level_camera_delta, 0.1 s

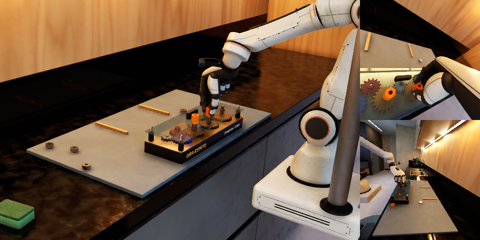R 138 614 1730, -2 100 1, -29 -2 96, 15, tips 21 47 176, 34 83 178, 9 83 177, -15 61 79, -31 60 72. Base. Camera 736, 2 36 93, 100 -5 0

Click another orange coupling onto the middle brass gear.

R501502499500500500486t503529489i497484494m499488495r500500500l501500500 B500500500
